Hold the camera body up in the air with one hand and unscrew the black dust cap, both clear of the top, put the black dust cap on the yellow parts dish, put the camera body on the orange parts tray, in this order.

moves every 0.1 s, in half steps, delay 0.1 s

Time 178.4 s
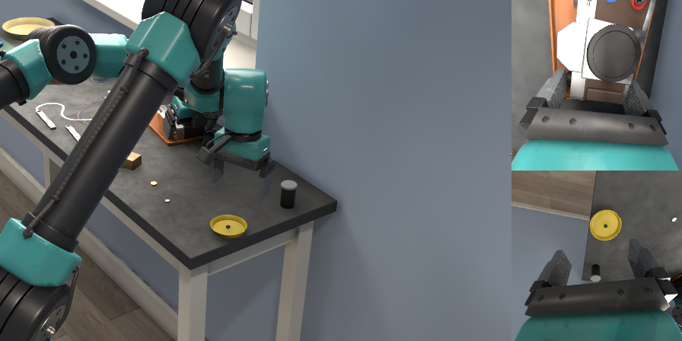C529 R501703608500600500413500550094 L472727707482591537590500544090

L507464483
L509456474500500500504
L495452462
L477452453
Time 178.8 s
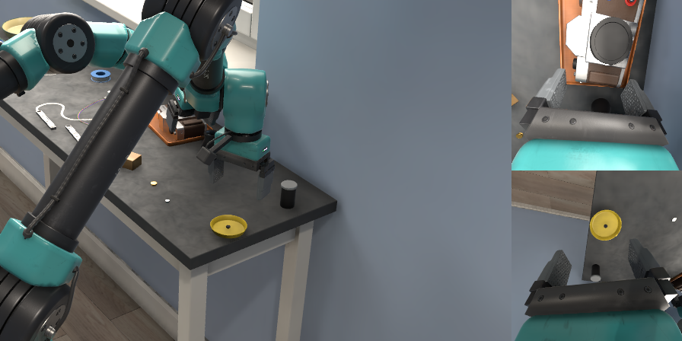C529 R501703608500600500413500550094 L474719702482591537590500544093

L455456446
L437464441
L429470440
L430474441
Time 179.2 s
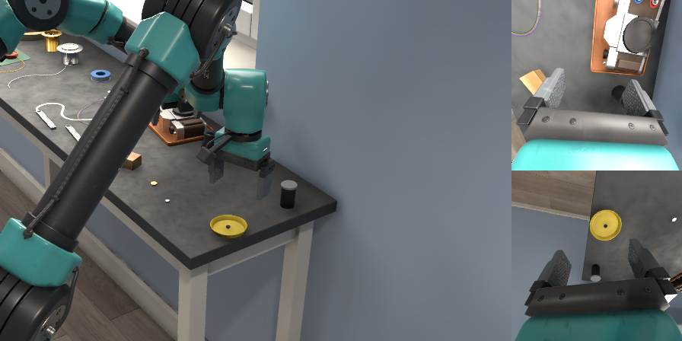C529 R501703608499600500413500550094 L463710690482591537590500544094

L439478450
L451482461
L472490478
hold
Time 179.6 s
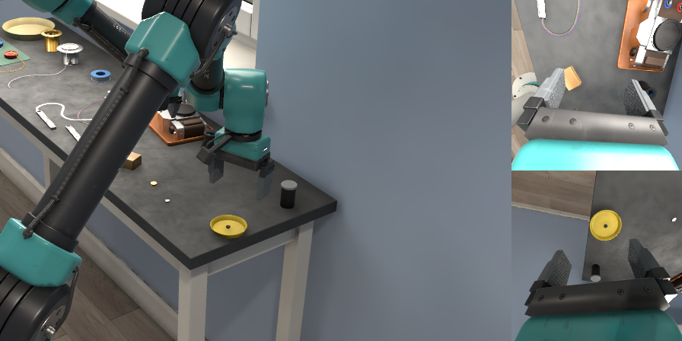C529 R501703608500600500413500550094 L451705680482591537590500544094

hold
L500500500
hold
hold
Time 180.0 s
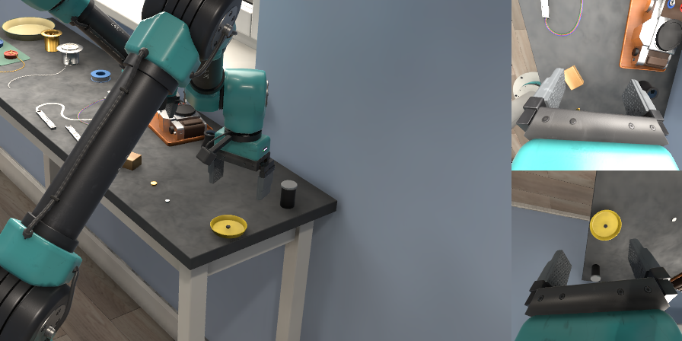C529 R501703608500600500413500550094 L450705680482591537590500544094

hold
hold
hold
hold
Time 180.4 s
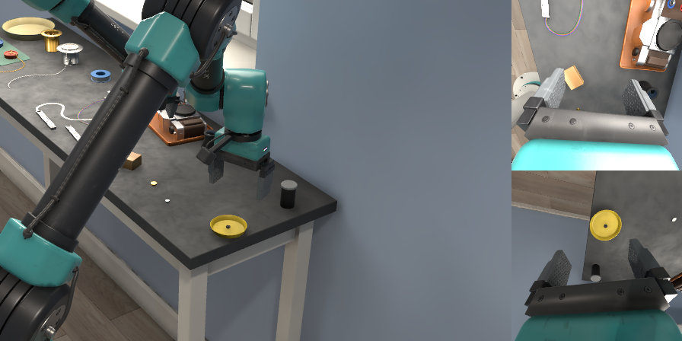C529 R501703608500600500413500550094 L450705680482591537590500544094

hold
hold
hold
hold
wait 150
done
